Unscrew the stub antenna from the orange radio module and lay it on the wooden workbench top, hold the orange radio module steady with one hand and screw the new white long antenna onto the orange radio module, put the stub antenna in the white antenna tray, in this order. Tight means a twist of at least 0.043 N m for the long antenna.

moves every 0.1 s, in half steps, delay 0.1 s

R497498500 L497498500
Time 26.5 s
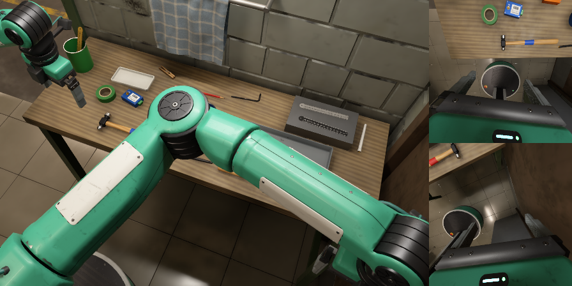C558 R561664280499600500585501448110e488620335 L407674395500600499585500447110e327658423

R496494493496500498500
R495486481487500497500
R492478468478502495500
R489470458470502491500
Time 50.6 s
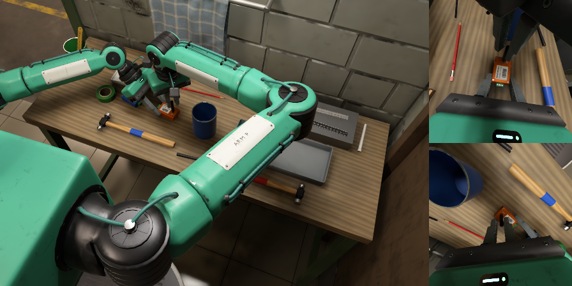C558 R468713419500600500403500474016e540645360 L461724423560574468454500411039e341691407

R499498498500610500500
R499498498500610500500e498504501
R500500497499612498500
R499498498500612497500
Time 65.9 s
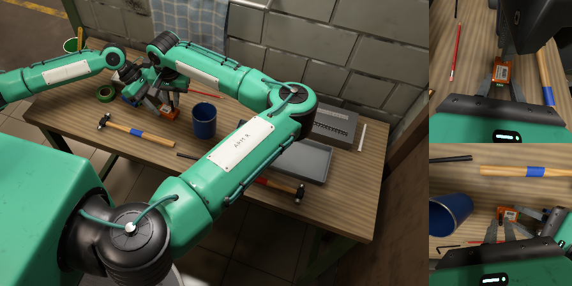C558 R468713419499600500403499524016e540645360 L461724423560574468453500412039e340692407

R499498498500610497500
R499498498500612497500e497508500
R499498498500612500500
R499498498500612500500
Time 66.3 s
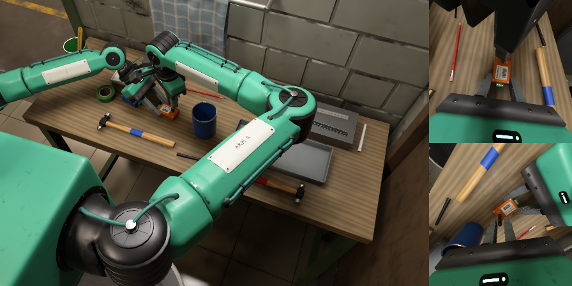C558 R468712419500600500452500588016e540648359 L461724423560574468453500412039e340691407

R500500497500610500500e500508500
R499498498499610498500
R499498498499612498500
R499498498502612499500
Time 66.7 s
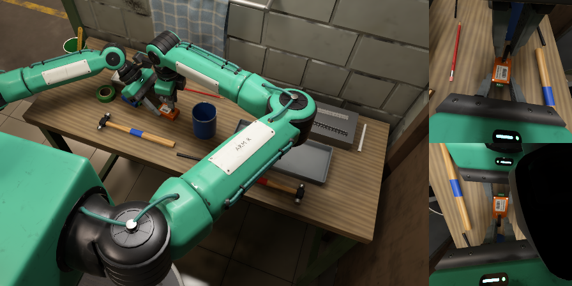C558 R468712419499600500533501594016e540649359 L461724423560574468453500412039e340691407

R500498497502610499500e499510498
R500498497500610500500
R499498498500612500500
R499500498499612498500
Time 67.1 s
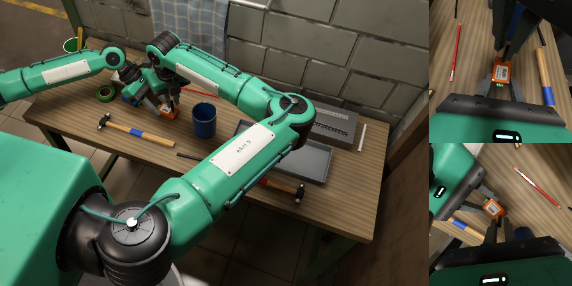C558 R468712419499600500596501529016e540653358 L461724423560574468453500412039e340691407

R499498498499612498500e496512501
R499498498500610500500
R500498497502610499500
R500500497502612499500e497512500
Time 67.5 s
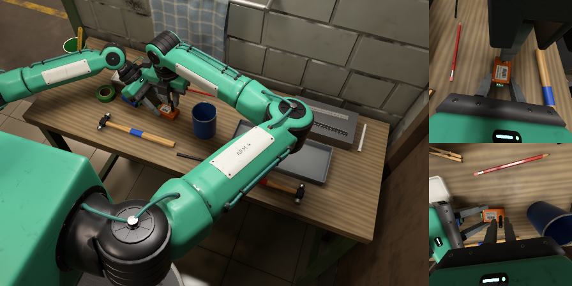C558 R468713419499600500591500458016e539655358 L461724423560574468453500412039e340691407

R499498498500612500500
R499498498500612500500
R499498498500610500500
R499498498502610499500e494516499
